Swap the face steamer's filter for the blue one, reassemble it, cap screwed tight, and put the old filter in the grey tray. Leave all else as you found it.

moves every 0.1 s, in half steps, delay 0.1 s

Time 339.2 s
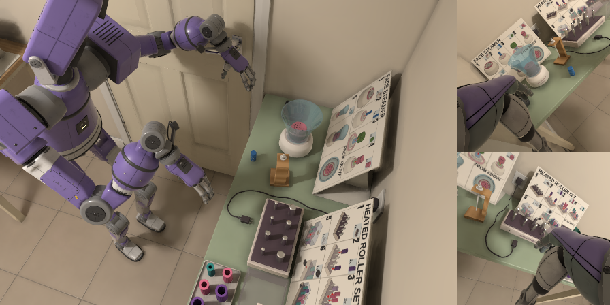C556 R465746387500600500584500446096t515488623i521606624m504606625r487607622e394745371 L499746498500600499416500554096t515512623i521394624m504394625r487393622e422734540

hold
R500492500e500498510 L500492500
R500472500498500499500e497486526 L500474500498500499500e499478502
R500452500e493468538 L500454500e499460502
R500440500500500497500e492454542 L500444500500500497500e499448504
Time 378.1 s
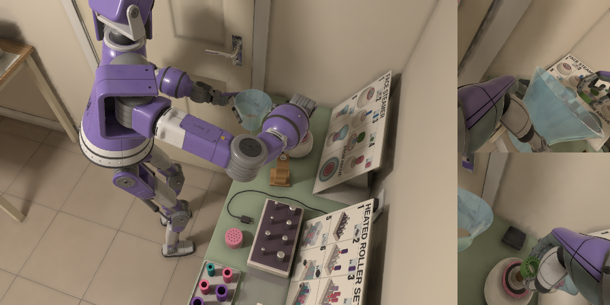C556 R555751453500600500545500589035t515523624i523573625m506573625r490542557e503688372 L513774483560528425422500437091t514508624i520398625m503404626r488405621e397745526

R426448442500520500500
R405472426500526503500
R391488415500530503500
R389498415502530501500
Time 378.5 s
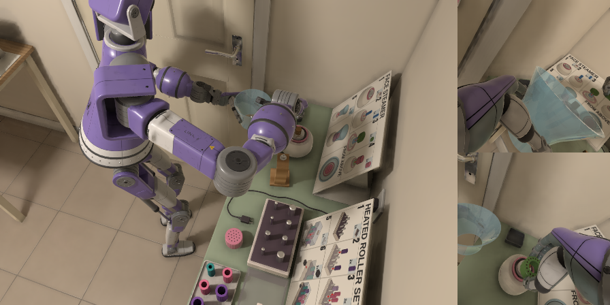C556 R541740442501600500556500583035t515523624i523573625m506573625r490542556e494682356 L513774483560528425422500437091t514508624i520398625m503404626r488405621e397745526

R390512419499528502500
R395524420499528502500
R412544434499524502500
R433562449499518502500
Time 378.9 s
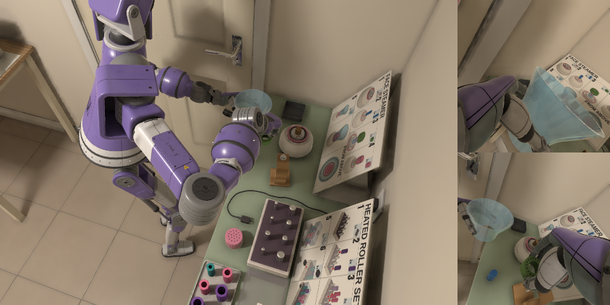C556 R519741425501600500572499569035t515523624i523573625m506573625r490542556e475681339 L513774483560528425422500437091t514508624i520398625m503404626r488405621e397745526

R457578468500510503500
R475586483500506503500
R488592490e514524511
R495592496
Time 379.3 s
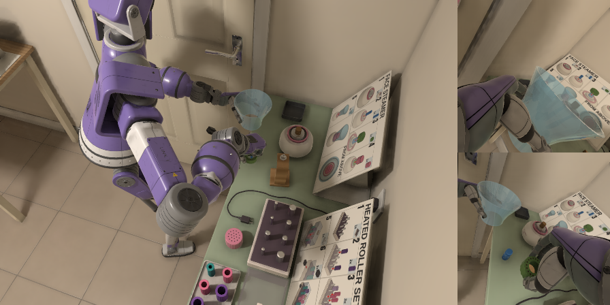C556 R509756418500600500579500562035t515523624i523573625m506573625r490542556e467683335 L513774483560528425422500437091t514508624i520398625m503404626r488405621e397745526

R500590500
R497590500
R498580499 Lt500481503m501504500
R500566500t500512498i500494499m500494499r500501500
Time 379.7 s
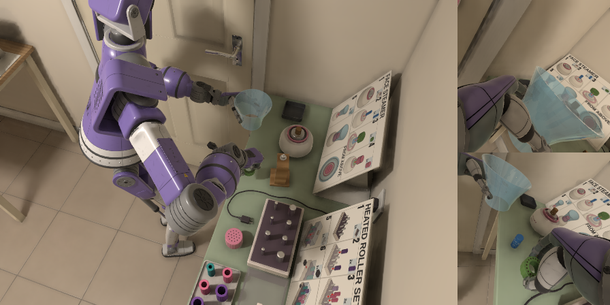C556 R508775417499600500579501562035t515523624i523573625m506573625r490542556e471690339 L513774483560528425422500437091t514508624i520398625m503404626r488405621e397745526

R500546500t500504500i500498500m500498500
R500532500t500499500i500501500m500501500r500499500
R500516500t500499500i500502500r500499500
Rt500499500i500502500m500502500
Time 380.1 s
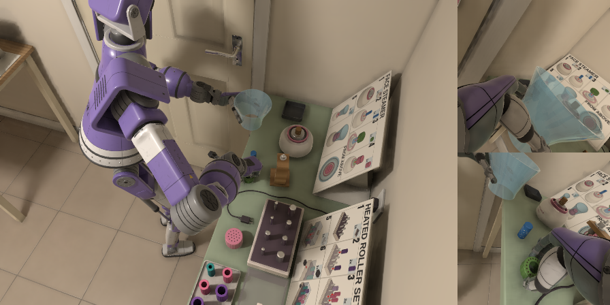C556 R508785417499600500579501562036t515522625i524573626m506573625r490543556e473696341 L513774483560528425422500437091t513508624i521398625m504404626r488405621e397745526

Rt500498500i500503500m500502500
R500500500t500495500i500505500m500505500r500500502 Lt503481503
Ri500505500m500506500r500499505
Ri500504500m500504500r500499507
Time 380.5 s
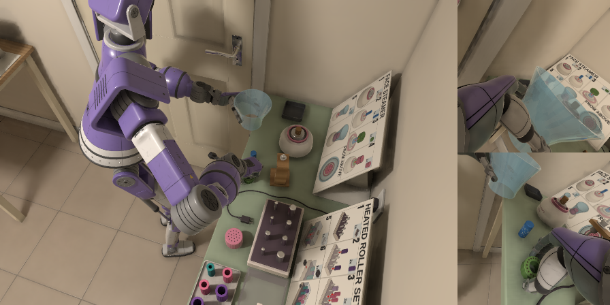C556 R508786417499600500579500562045t515518624i524578626m506577625r490542557e473696342 L513774483560528425422500437091t514508624i521398625m504404626r488405621e397745526

R500496500i500501500
R500472500i500499500r500499505
R500444500m500499500
R501420498m500498500
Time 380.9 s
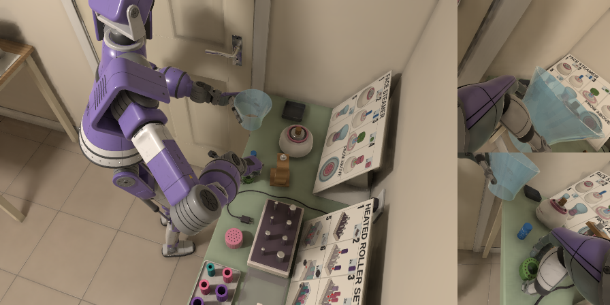C556 R508784417499600500579500562049t515516624i524580626m506580625r490541564e473695341 L513774483560528425422500437091t514508624i521398625m504404626r488405621e397745526

R500412500
R503408503
R506410505500500500500
R512410510
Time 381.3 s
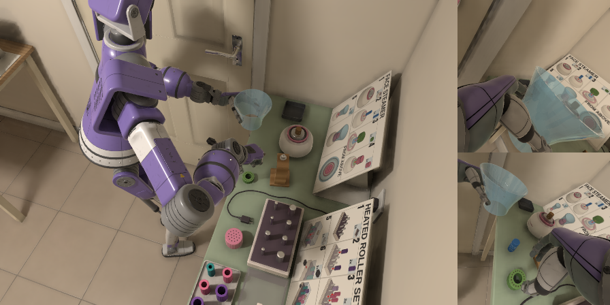C556 R509765418500600500579500562048t515516624i524579626m506578625r490540565e469687337 L513774483561528425422500437091t514508624i521398625m504404626r488405621e397745526

R520412516t500503500i500497500m500497500
R533420526t500505500i500495500m500495500e524478509
R549426537i500495500
R572438553t500504500i500495500m500496500
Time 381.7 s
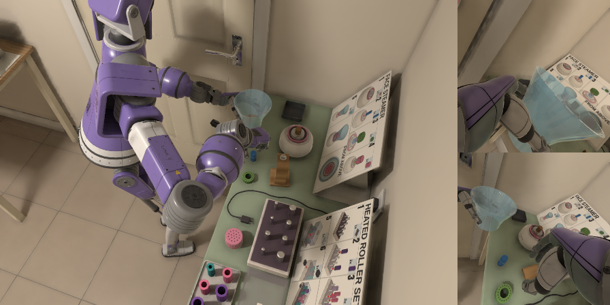C556 R513749421500600500579500561043t515518625i524576626m506576625r490540565e470681336 L513774483561528425422500437091t514508624i521398625m504404626r488405621e397745526

R593450570t500504499i500498499
R605468583t500501500i500498500
R609486585t500503500i500497500m500498500e590508589
R610498586t501508499i500495500m500496499r500501498e583504595
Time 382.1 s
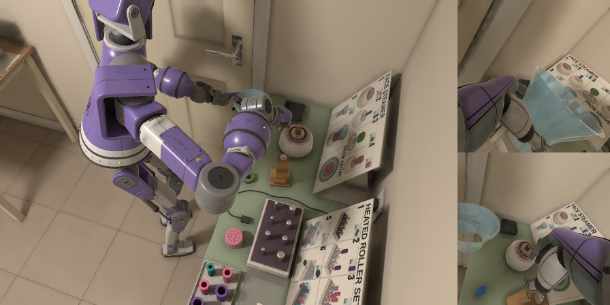C556 R533738436499600500579501562034t515522624i524572625m506572625r490540565e486681348 L513774483561528425422500437091t514508624i521398625m504404626r488405621e397745526

R607508581t499500500i500501500m501500500r500500501e571506596
R590530567t500498500i500502500r500500501
R563556549
R539566529m500501500
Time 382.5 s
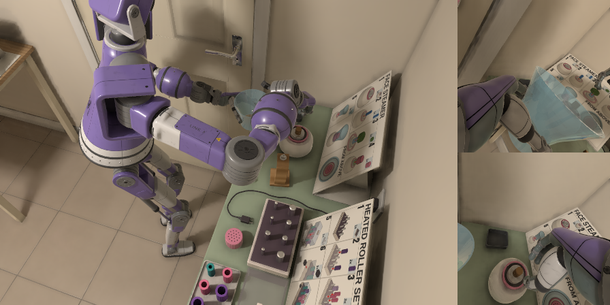C556 R551740450499600500579501562031t515524624i524571625m507571625r490540566e501683367 L513774483560528425422500437091t514508624i521398625m504404626r488405621e397745526

R517564511
R504540498
R500518497
hold
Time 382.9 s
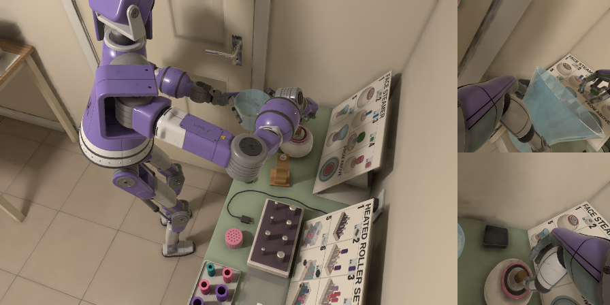C556 R556752454499600500579501562033t515523624i524571625m507571625r490540566e503689373 L513774483560528425422500437091t514508624i521398625m504404626r488405621e397745527

hold
R500516500
R500532500
R500544500 Lt503481503m499504500
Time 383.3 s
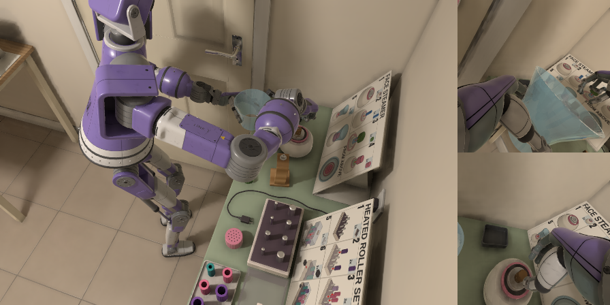C556 R556754454500600500579500562034t515523624i524571625m507571625r490540566e503689373 L513774483560528425422500437091t514508624i521398625m504404626r488405621e397745527

R500542500t500502500i500497500m500498500
R500536500t500508500i500492500m500492500
R500530500t500511500i500488500m500488500e501508506
R500520500t500511500i500489500m500489500
